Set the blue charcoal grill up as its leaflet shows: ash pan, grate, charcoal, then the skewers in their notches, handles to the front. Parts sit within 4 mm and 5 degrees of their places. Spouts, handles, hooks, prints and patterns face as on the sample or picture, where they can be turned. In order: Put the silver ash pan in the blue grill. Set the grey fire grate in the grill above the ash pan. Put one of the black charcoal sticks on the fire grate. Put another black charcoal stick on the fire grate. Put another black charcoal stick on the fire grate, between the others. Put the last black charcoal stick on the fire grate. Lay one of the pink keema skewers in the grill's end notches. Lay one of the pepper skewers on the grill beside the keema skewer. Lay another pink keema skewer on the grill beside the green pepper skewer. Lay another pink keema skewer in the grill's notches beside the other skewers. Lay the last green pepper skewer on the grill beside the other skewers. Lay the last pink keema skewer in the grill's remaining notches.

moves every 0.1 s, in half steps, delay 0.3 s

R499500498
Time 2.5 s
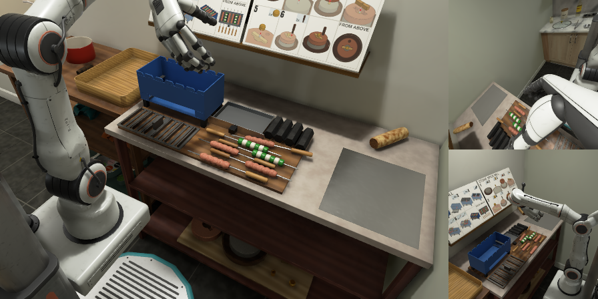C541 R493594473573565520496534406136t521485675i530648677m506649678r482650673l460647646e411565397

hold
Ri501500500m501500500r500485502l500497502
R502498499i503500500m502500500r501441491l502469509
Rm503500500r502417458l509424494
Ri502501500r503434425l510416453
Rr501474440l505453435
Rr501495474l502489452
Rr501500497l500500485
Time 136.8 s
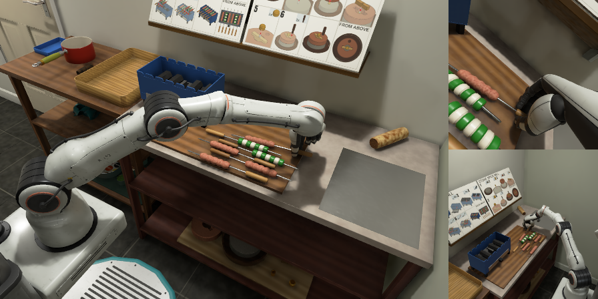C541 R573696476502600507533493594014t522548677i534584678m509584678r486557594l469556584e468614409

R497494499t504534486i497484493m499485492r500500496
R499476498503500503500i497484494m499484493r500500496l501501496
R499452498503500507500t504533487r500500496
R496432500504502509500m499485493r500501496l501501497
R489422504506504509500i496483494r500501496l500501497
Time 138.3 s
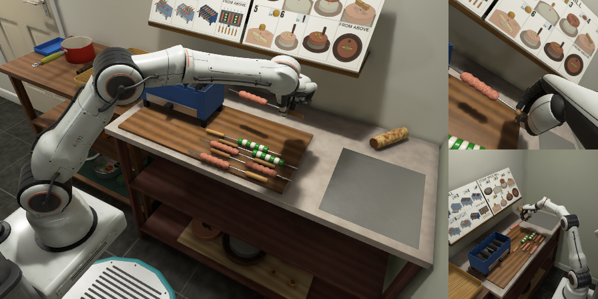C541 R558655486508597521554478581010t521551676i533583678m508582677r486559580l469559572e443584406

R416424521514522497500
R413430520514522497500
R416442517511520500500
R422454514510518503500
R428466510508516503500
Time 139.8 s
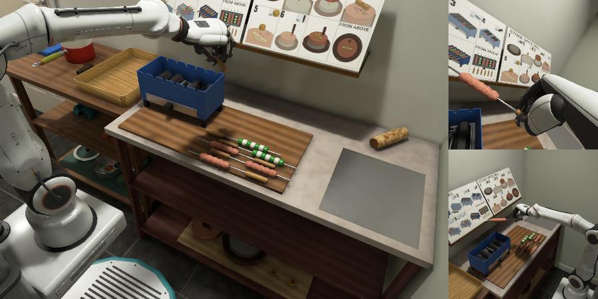C541 R495619500524590535587463533010t521551676i533583678m508582677r485560580l469559572e388565382

R398534513504520516500
R401538516502520516500
R401540521500522517500
R401542527496524517500
R403542533490526519500
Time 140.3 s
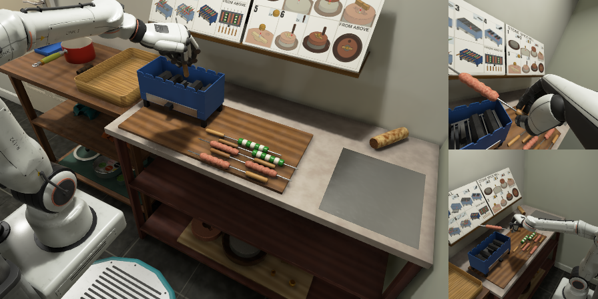C541 R466625503523590537595471514010t521551676i533583678m508582677r485560580l469559572e387566373

R408544539489528520500
R415540545486530519500
R418538553483530518500
R424534557483532516500
R429530554484532515500
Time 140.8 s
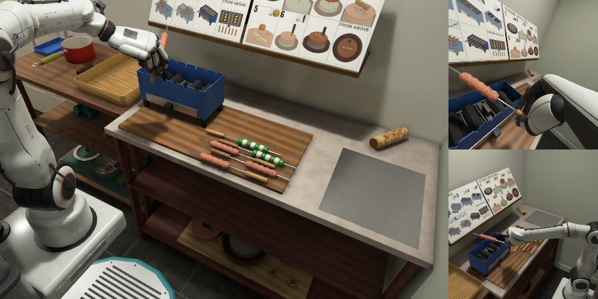C541 R440636510519594529598483491010t521551676i533583678m508582677r485560580l469559572e392565388

R439528551484528515500
R450522542487524512500t503533487i498483493m500486494r500501499
R465518531490518508500
R479510517496510506500
R493504505500504504500
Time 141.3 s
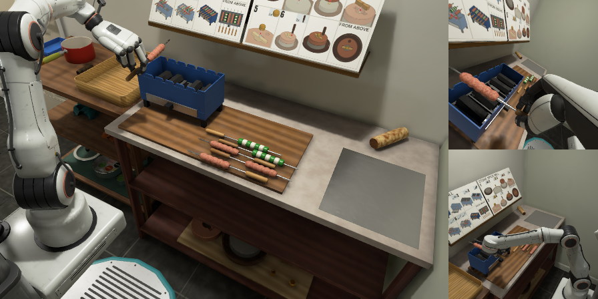C541 R420644524513599510593492465010t521551676i533583678m508582677r485560580l469559572e389572422

hold
R501498497
hold
hold
hold
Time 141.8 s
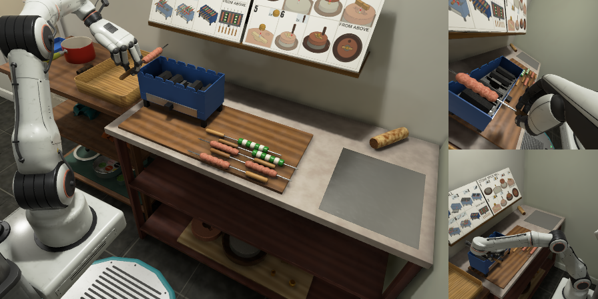C541 R415647529510599504590493456010t521551676i534582678m510582678r486561579l469559572e387578433

hold
hold
R503498497
R505498496
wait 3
R503504497498506501500
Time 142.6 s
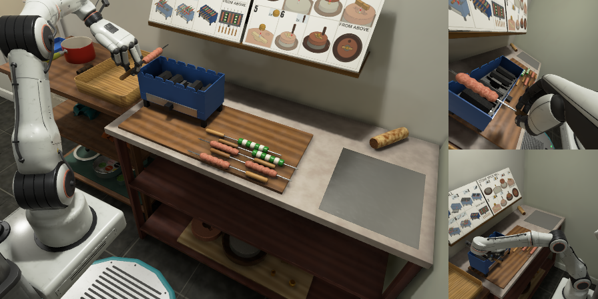C541 R415647529509599504590494457010t521551676i534582678m510582678r486561579l469559572e387578433

R506514498496510501500
R506526500493508503500
R504534500491506504500
R504534499
R504528499499500503500t504533487
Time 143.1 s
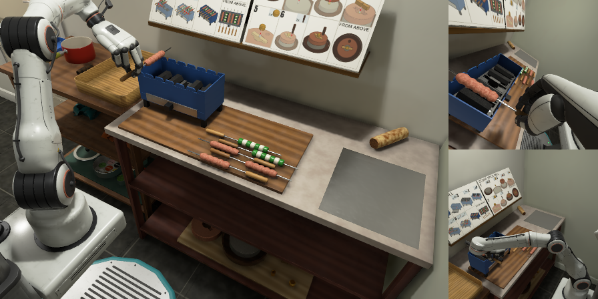C541 R416649528508600502588493453010t521551676i534582678m510582678r486561579l469559572e388579435

R500520496
R501516497500500500500
hold
R501500497
hold
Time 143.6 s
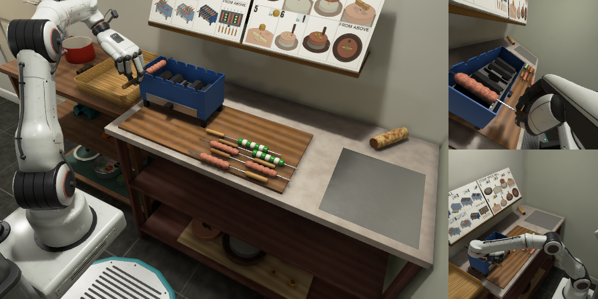C541 R416658528506600497587494452010t521551676i534582678m510582678r486561579l469559572e388582439

hold
Rt504525491i497488496m498489495
Rt501509498i499496499m499496499
Rt500499500i500501500m501500500
Rt500499500i500501500m501501500
Rt500499499i500502499m500502499
Rt500499499i500502499m500502499
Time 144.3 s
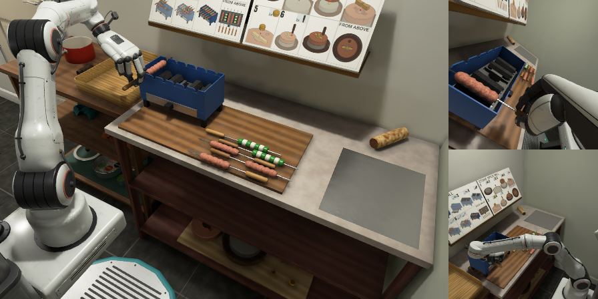C541 R416658529506600497587493452011t521550677i534582678m509583678r486561579l469559572e388582440

Rt500495500i500505500m500505500r500499502l500499502
Rt500496500
Rm499503500r500497508l500499506
Rr500498506l502496506
Rl501498507
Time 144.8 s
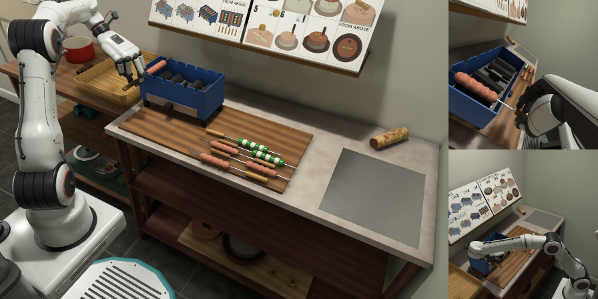C541 R416658528506600497587493451019t521546676i534586677m510587678r486560580l469559572e388582440

R501492497r500500503l501499506
R501486497r500500503
R501476497r500500503
R501468497r500500503l501500501
R506458493501494502500r500500503
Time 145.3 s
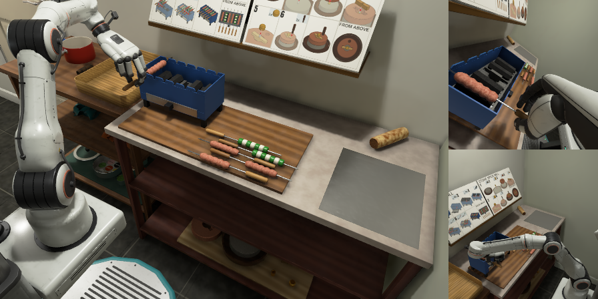C541 R416658529506600497587493451024t521544676i534589678m509590678r486558588l469556582e388582440

R511454489503488503500
R521460483507480506500r500499502
R531470477509472507500
R543484468512468508500
R550492463510466509500
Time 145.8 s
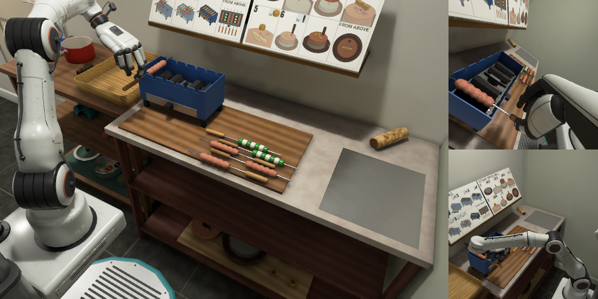C541 R417649528505600498589495455024t521543676i534589678m509590678r486558593l470555584e389580436

R560500456507466508500
R567506452507466506500
R575514446506464504500
R581518444505464502500
R583524445503466501500
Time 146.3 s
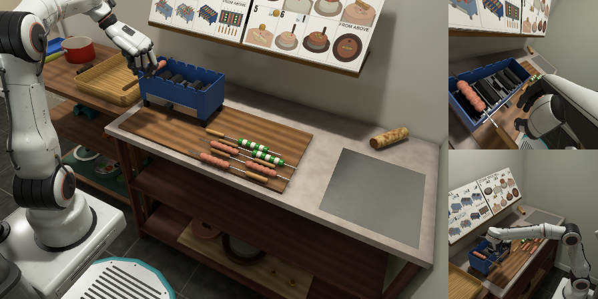C541 R428646520496600507599505483024t521543676i534589678m509590678r486557594l470555584e393569414

R588528445502464499500
R589532447502464499500
R587534450501464497500
R586538457500466496500
R584540462500466496500
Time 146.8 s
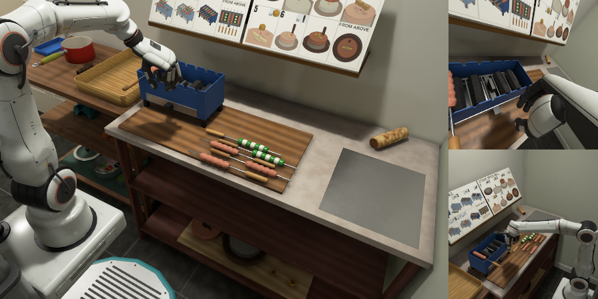C541 R449652506490599508598509518024t521543676i534589678m509590678r486557594l470555584e394565394

R582542467500466494500
R579544472501464493500
R573546479501464493500
R569544485501466491500
R562544494503468490500
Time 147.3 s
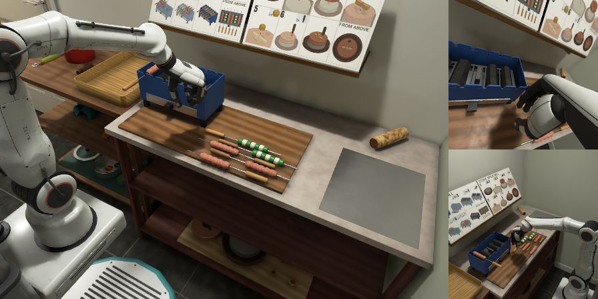C541 R471662495489599504587507549024t521543676i534589678m509590678r486557594l470555584e395565391

R556542501503470490500
R552542507504470490500
R548540511504472490500
R539538512505474491500
R534532514506476493500
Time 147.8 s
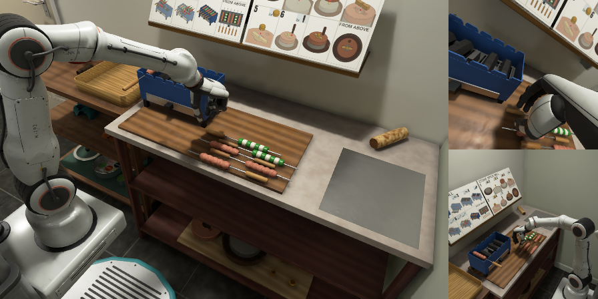C541 R489674493495600502567502575024t521543676i534589678m509590678r486557594l470555584e405567399

R526526511504480494500
R518516508503486497500
R508508503
R503502501
R498500501502500499500
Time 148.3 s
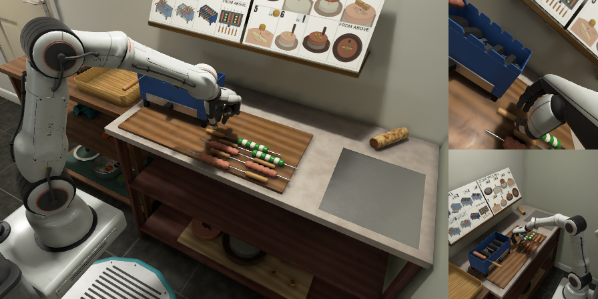C541 R500683496501600505547495588024t521543676i534589678m509590678r486557594l470555584e417571406

hold
hold
hold
hold
hold
